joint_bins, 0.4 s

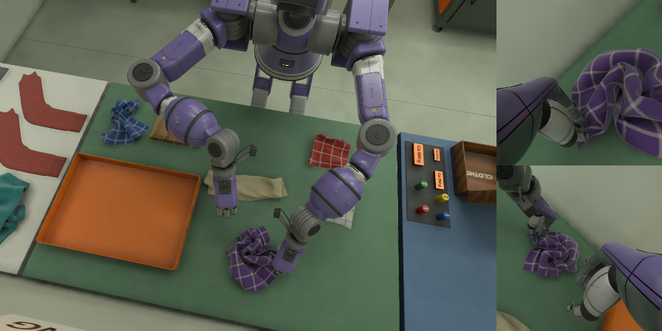R joints 110 41 -86 106 53 -68 58, 573 -94 129, 0 0 -100, 98 21 0, 27, tips 15 26 124, 21 68 125, 4 68 125, -12 69 122. L joints 111 19 -107 56 70 -37 40, 702 87 15, 1 0 -100, -97 22 -1, 0, tips 15 -36 125, 22 -50 126, 4 -51 125, -13 -47 122. Torso joints 399. Base. Camera 780 -17 971, -37 -5 -93, -19 98 2

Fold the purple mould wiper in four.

125 120 127 116 132 140 110 56 128 131 128 129 126 128 128 127 128 128 127 128 132 133 132 133 139 126 107 0 128 128 128 128 128 128 128 128 128 128 128 128 128 128 128 128
